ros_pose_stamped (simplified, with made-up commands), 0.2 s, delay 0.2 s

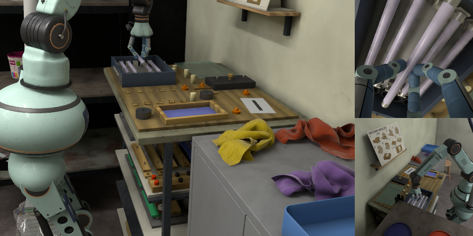R 380 343 96, 0 0 -100, 100 -1 0, 8, tips 0 -21 147, 6 4 146, -6 4 146. Base. Camera -3 -1356 495, 29 88 -37, 95 -30 3
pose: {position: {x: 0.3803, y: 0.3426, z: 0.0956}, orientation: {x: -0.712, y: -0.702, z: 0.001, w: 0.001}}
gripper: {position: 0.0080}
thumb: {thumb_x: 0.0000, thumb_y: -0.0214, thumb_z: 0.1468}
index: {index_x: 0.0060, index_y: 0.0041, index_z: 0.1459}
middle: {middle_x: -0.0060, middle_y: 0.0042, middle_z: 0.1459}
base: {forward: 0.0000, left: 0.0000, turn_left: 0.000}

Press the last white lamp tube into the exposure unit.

pose: {position: {x: 0.3823, y: 0.3438, z: 0.0718}, orientation: {x: -0.715, y: -0.699, z: -0.003, w: 0.000}}
gripper: {position: 0.0000}
thumb: {thumb_x: 0.0000, thumb_y: -0.0156, thumb_z: 0.1447}
index: {index_x: 0.0004, index_y: 0.0005, index_z: 0.1427}
middle: {middle_x: -0.0004, middle_y: 0.0006, middle_z: 0.1426}
